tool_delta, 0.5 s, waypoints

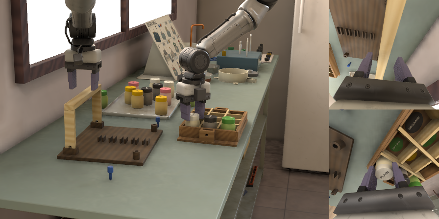R 95 469 1640, 0 100 0, 86 0 50, 39. L -229 360 1559, 0 100 0, -98 0 18, 55. Base. Camera 539, 0 27 96, 100 -2 0

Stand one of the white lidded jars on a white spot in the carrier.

R500500498500500500515 L500500500 B500500500
